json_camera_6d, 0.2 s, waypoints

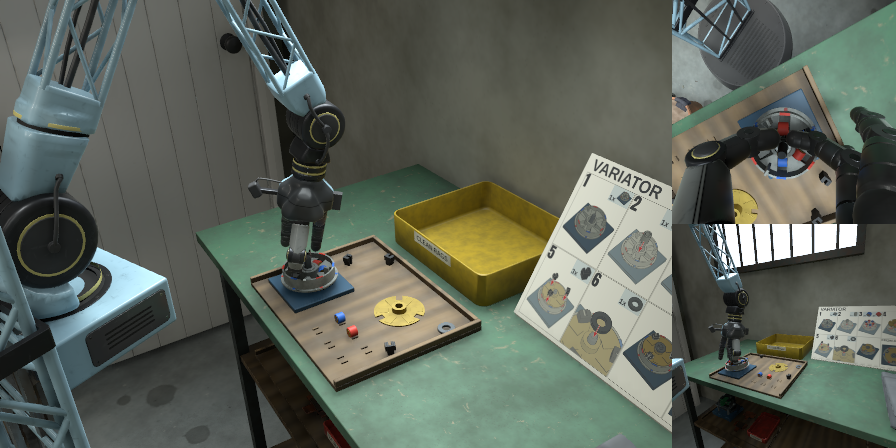R -73 72 1328, -14 90 42, 4 -42 91, 6, tips 0 -17 158, 30 95 176, 0 13 160, -30 95 176. Camera 759, -9 -87 -48
{"arm": {"position": [-0.073, 0.072, 1.328], "rotation": [-0.990, -0.143, -0.019, 0.043, -0.420, 0.906], "gripper": 0.006, "thumb": [0.000, -0.017, 0.158], "index": [0.030, 0.095, 0.176], "middle": [0.000, 0.013, 0.160], "ring": [-0.030, 0.095, 0.176]}}

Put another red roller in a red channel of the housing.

{"arm": {"position": [-0.073, 0.074, 1.330], "rotation": [-0.990, -0.140, -0.017, 0.044, -0.421, 0.906], "gripper": 0.000, "thumb": [0.000, -0.012, 0.155], "index": [0.030, 0.095, 0.176], "middle": [0.000, 0.005, 0.156], "ring": [-0.030, 0.095, 0.176]}}
